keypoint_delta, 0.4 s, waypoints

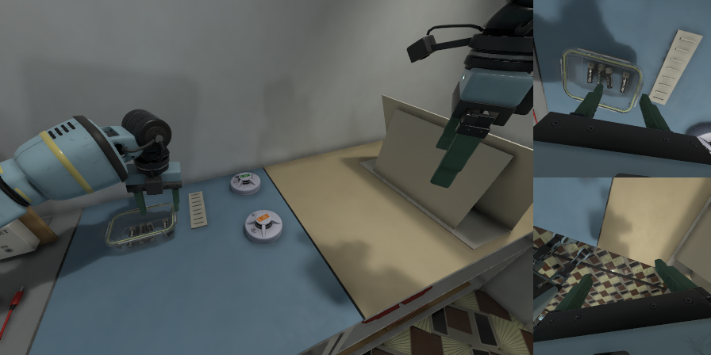R 264 170 270, 0 100 -2, 58 1 81, 110. L -271 392 387, -15 99 -6, 93 16 33, 65. Base. Camera 471, 0 61 79, 100 0 0

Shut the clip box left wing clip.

R499500500 L401500465568480524543523514 B500500500
